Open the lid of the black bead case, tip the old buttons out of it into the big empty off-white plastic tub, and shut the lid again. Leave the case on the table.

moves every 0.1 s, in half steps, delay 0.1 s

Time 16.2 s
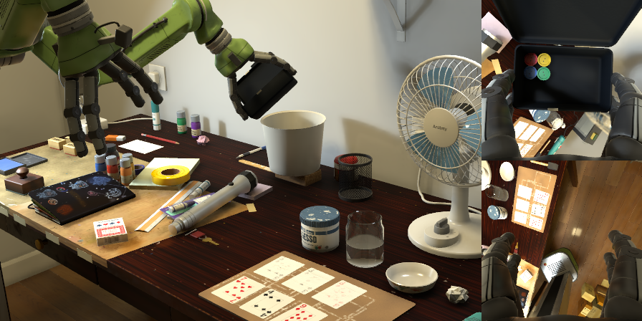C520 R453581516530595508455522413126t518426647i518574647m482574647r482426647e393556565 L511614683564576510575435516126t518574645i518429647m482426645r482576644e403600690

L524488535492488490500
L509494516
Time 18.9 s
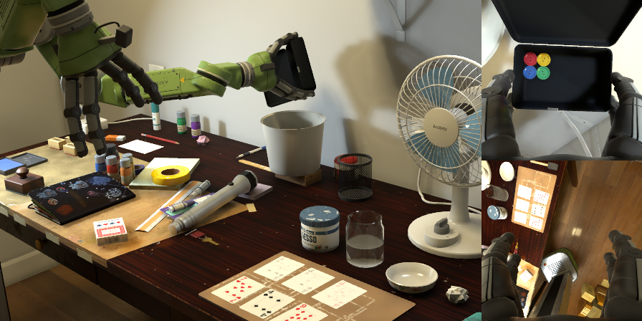C520 R453581516530595508455521413126t518426647i518574647m482574647r482426647e393556565 L528610713582501558473412539126t519574646i518428647m482425644r482575644e401606690

L484496495510492472500
L485498494510492472500
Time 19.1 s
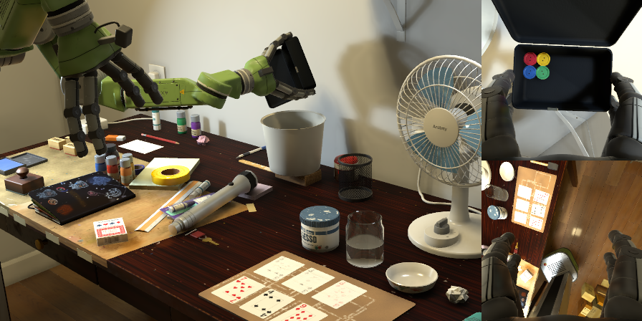C520 R453581516530595508455521413126t518426647i518574647m482574647r482426647e393556565 L527609712579490560463414535126t519574646i518428647m482425644r482575644e401606690

L486500496509494470500
L486500496508494473500
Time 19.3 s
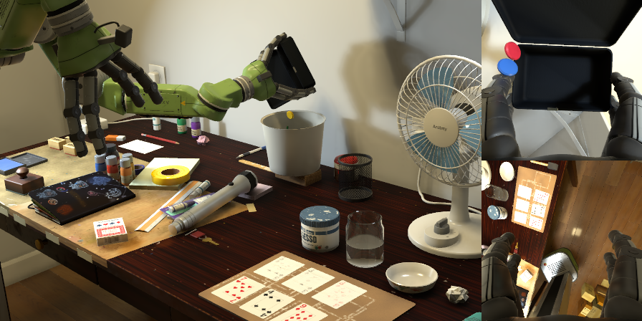C520 R453581516530595508455522413126t518426647i518574647m482574647r482426647e393556565 L525609711576480561453418531126t519574646i518428647m482425644r482575644e403606689

L488500495507494476500r500478506
L491500496507494480500
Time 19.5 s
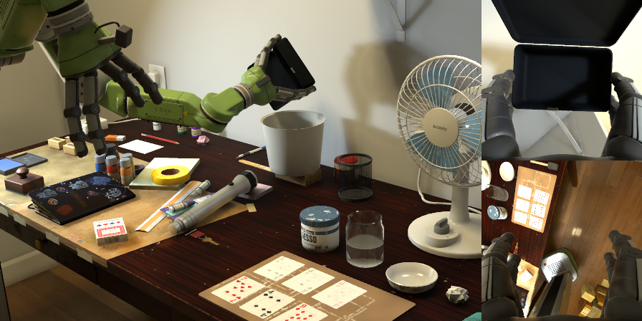C520 R453581516530595508455521413126t518426647i518574647m482574647r482426647e393556565 L524609710573471562445422528126t519574646i518428647m482425644r482575644e406604688

L493500499505496488500
L497498502502498495500
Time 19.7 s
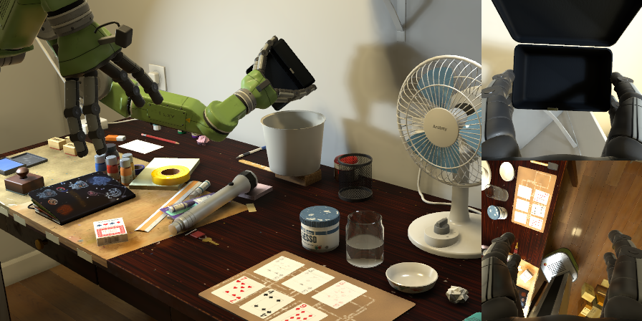C520 R453581516530595508455521413126t518426647i518574647m482574647r482426647e393556565 L524609710570466563440424525126t519574646i518428647m482425644r482575644e409603687

hold
hold
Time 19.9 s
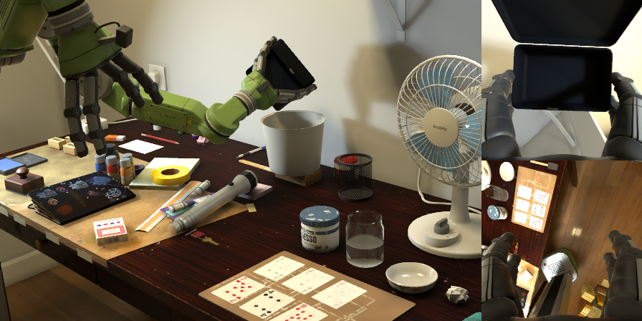C520 R453581516530595508455522413126t518426647i518574647m482574647r482426647e393556565 L524609710569465563440424525126t519574646i518428647m482425644r482575644e409603687

hold
hold
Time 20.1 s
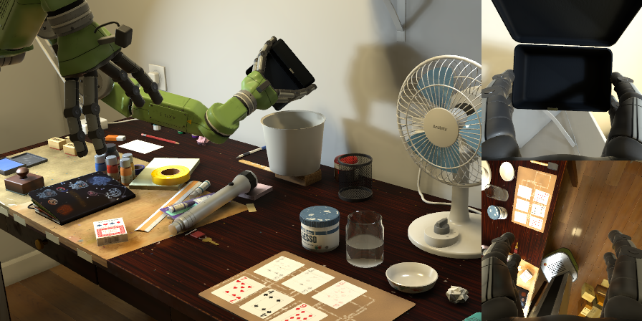C520 R453581516530595508455522413126t518426647i518574647m482574647r482426647e393556565 L523609710569465563440424525126t519574646i518428647m482425644r482575644e409603687

L497496504499504503500
L496490505498510508500
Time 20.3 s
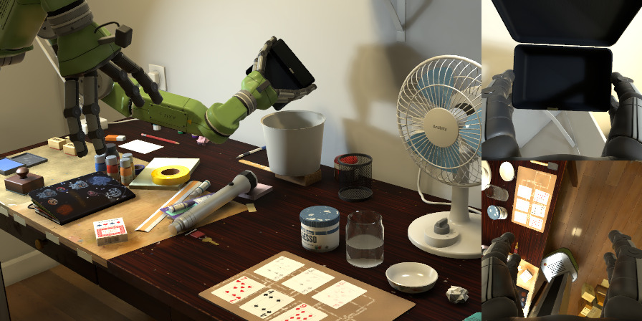C520 R453581516530595508455522413126t518426647i518574647m482574647r482426647e393556565 L524609710570466562441424526126t519574646i518428647m482425644r482575644e408603687

L493482508498518513500
L491476512497526515500t499484504i500532506r500480506
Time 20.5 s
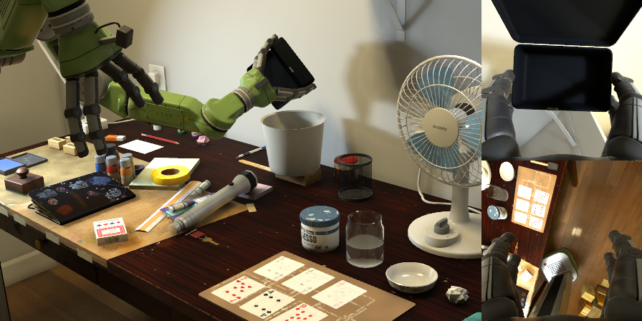C520 R453581516530595508455522413126t518426647i518574647m482574647r482426647e393556565 L524607711576470558446421530126t519574646i518428647m482425644r482575644e402606689

L491474512496530518500
L489474509497530520500
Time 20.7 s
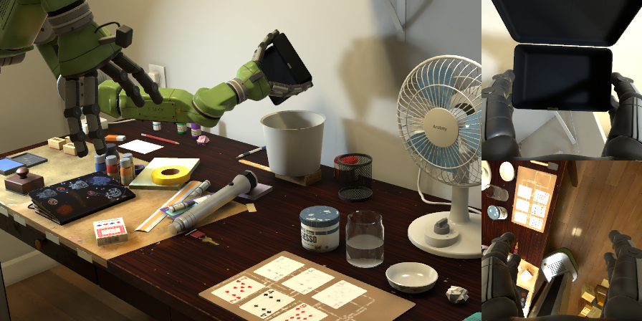C520 R453581516530595508455522413126t518426647i518574647m482574647r482426647e393556565 L523605711584477550455419537126t518574646i518428647m482425644r482575644e395609692

L485478494499528523500
L480484481502528524500
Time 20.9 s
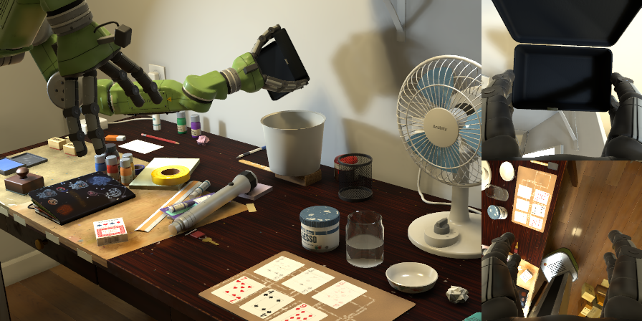C520 R453581516530595508455522413126t518426647i518574647m482574647r482426647e393556565 L522603711590485541467415542126t518574646i518428647m482425644r482575644e389610694

L475488468502528524500
L472490458502526524500
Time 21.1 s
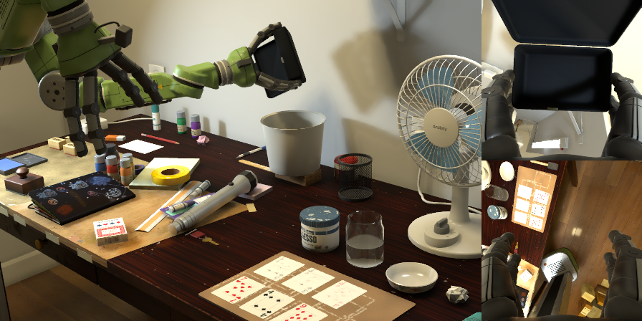C520 R453581516530595508455522413126t518426647i518574647m482574647r482426647e393556565 L520602707595494531480413545126t518574646i518428647m482425644r482575644e383610695

L470492455503526526500e465490503
L472494454503526526500e472492504
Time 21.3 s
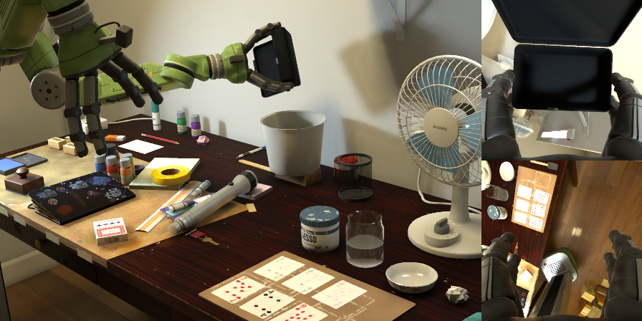C520 R453581516530595508455522413126t518426647i518574647m482574647r482426647e393556565 L517601701598503522493411545126t518574646i518428647m482425644r482575644e379609695

L474494453503526526500
L474498453502526529500
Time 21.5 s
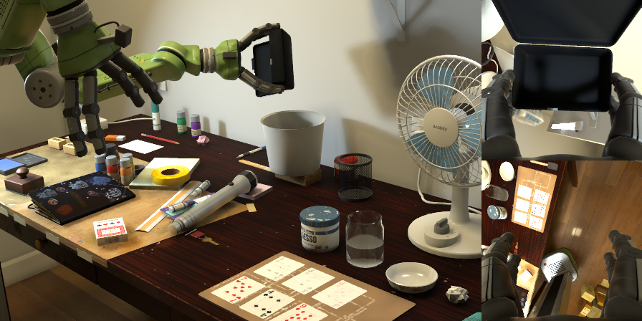C520 R453581516530595508455521413126t518426647i518574647m482574647r482426647e393556565 L514601696598512513505411545126t518574646i518428647m482425644r482575644e377608695

L472498454502526529500
L471496452504526528500
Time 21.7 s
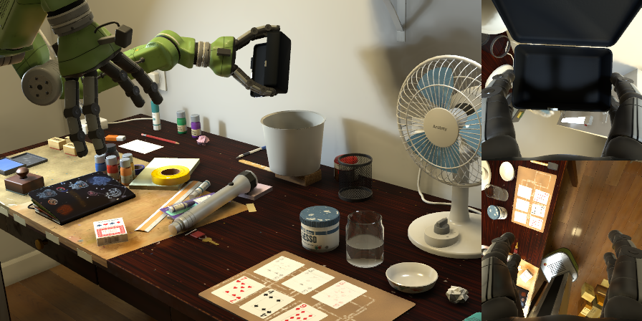C520 R453581516530595508455521413126t518426647i518574647m482574647r482426647e393556565 L511601690597522503519412543126t518574646i518428647m482425644r482575644e376606696

L472500449504526528500t500484504i500533506m500517506
L470502446506526527500
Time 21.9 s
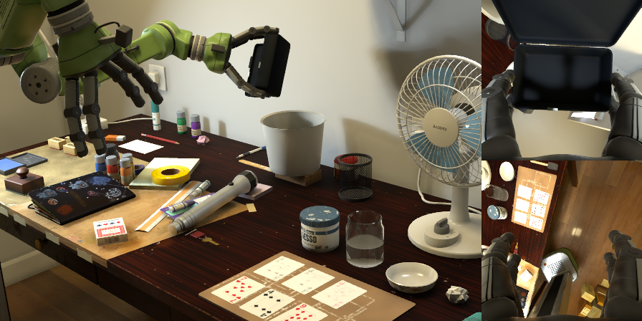C520 R453581516530595508455521413126t518426647i518574647m482574647r482426647e393556565 L508601684595532495531414540126t518574646i518428647m482425644r482575644e376605696

L465506437512524525500
L461510430516522525500
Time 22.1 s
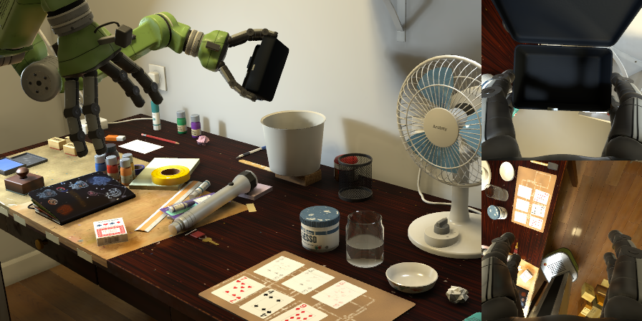C520 R453581516530595508455521413126t518426647i518574647m482574647r482426647e393556565 L504601677591541488542416533126t518574646i518428647m482425645r482575644e376604695

L461512426519522526500
L460512424521522525500
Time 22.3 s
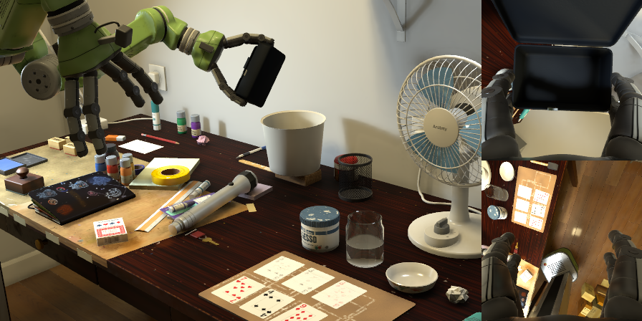C520 R453581516530595508455521413126t518426647i518574647m482574647r482426647e393556565 L500603668585550483552418524126t518574646i518428647m482425645r482575644e378603694

L460514424520522523500
L460514424520522523500
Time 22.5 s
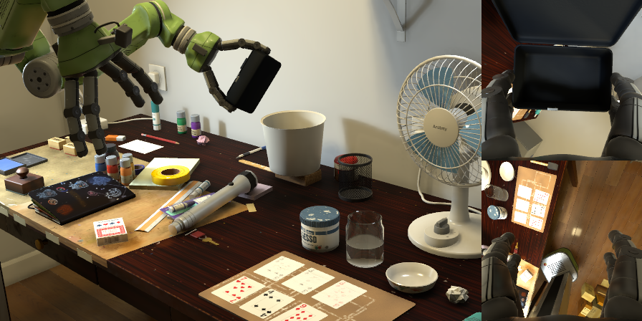C520 R453581516530595508455521413126t518426647i518574647m482574647r482426647e393556565 L496604660579558481561421513126t518574646i518428647m482425645r482575644e380601693

L460512424522522522500
L458512425520520523500
